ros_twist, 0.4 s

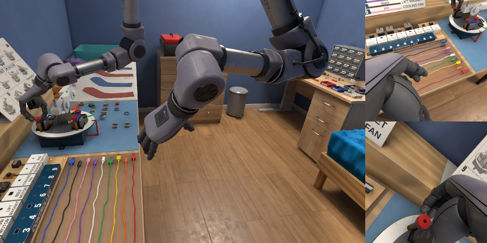R 382 -367 142, -7 2 -100, 84 -53 -7, 29, tips 15 24 124, 22 68 125, 5 68 125, -11 40 66, -27 38 59. L 180 211 269, -53 -26 -81, -77 55 32, 96, tips 15 12 123, 26 -105 124, 5 -106 125, -16 -106 122, -40 -102 103. Base. Camera 493 598 568, -60 -65 -46, -75 66 5

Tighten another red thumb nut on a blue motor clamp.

right_twist: {linear: {x: -0.002, y: -0.002, z: -0.001}, angular: {x: 0.18, y: -0.11, z: 2.05}}
right_gripper: {position: 0.029}
right_thumb: {thumb_x: 0.000, thumb_y: 0.000, thumb_z: 0.000}
right_index: {index_x: 0.000, index_y: 0.000, index_z: 0.000}
right_middle: {middle_x: 0.000, middle_y: 0.000, middle_z: 0.000}
right_ring: {ring_x: 0.000, ring_y: 0.000, ring_z: 0.000}
right_little: {little_x: 0.000, little_y: 0.000, little_z: 0.000}
left_twist: {linear: {x: 0.000, y: 0.000, z: 0.000}, angular: {x: 0.00, y: 0.00, z: 0.00}}
left_gripper: {position: 0.096}
left_thumb: {thumb_x: 0.000, thumb_y: 0.000, thumb_z: 0.000}
left_index: {index_x: 0.000, index_y: 0.000, index_z: 0.000}
left_middle: {middle_x: 0.000, middle_y: 0.000, middle_z: 0.000}
left_ring: {ring_x: 0.000, ring_y: 0.000, ring_z: 0.000}
left_little: {little_x: 0.000, little_y: 0.000, little_z: 0.000}
cmd_vel: {linear: {x: 0.000, y: 0.000}, angular: {z: 0.000}}
